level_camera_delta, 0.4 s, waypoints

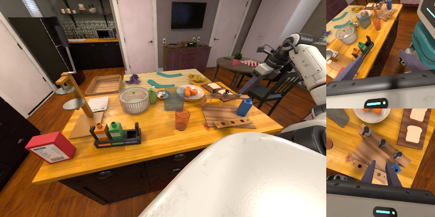R 465 322 543, -15 95 27, 90 2 43, 35. L -301 191 43, 54 66 52, 68 3 -74, 128. Base. Head -42 40. Camera 531, 0 64 77, 100 0 0

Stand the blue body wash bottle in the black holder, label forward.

R574529518493502494500 L500500500 E500500
